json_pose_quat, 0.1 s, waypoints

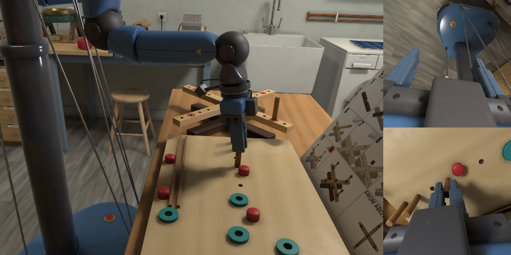R 328 -465 86, 13 -13 -98, -71 -71 0, 12. L 165 205 176, 0 0 -100, 0 -100 0, 94. Base. Camera -48 -1035 438, 36 83 -42, 92 -39 3
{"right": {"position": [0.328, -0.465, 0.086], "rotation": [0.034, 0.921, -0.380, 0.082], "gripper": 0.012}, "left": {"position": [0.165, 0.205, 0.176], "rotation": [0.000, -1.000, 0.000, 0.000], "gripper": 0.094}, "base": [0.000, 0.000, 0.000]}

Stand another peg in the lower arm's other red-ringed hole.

{"right": {"position": [0.330, -0.454, 0.135], "rotation": [0.035, 0.919, -0.384, 0.082], "gripper": 0.000}, "left": {"position": [0.166, 0.205, 0.176]}, "base": [0.000, -0.001, 0.000]}
